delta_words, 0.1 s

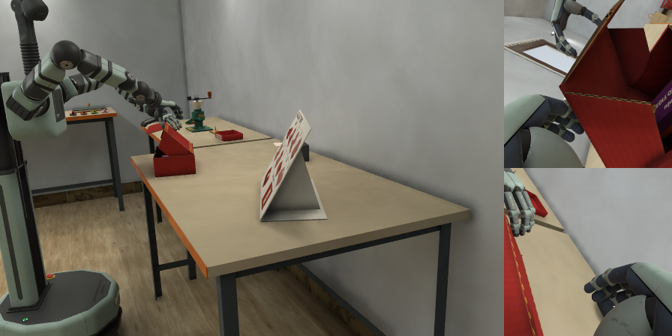R -342 250 1824, 14 95 29, 64 -31 70, 70, tips 13 -2 104, 18 81 105, 3 81 105, -10 81 102. L -373 333 2050, 49 81 -33, -40 54 74, 71, tips 13 2 105, 18 -82 105, 3 -81 105, -11 -80 102. Base. Camera 470, -1 25 97, 100 5 0

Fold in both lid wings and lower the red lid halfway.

R left 12 up 6 away 22 tipnear 3 cw 3 tipleft 8 close 1t500500500i500500500m500500500r500500500 L up 3 away 2 tipaway 3 cw 2 tipleft 4 close 1t500500500i501501500m500499500r500500500 B500500500
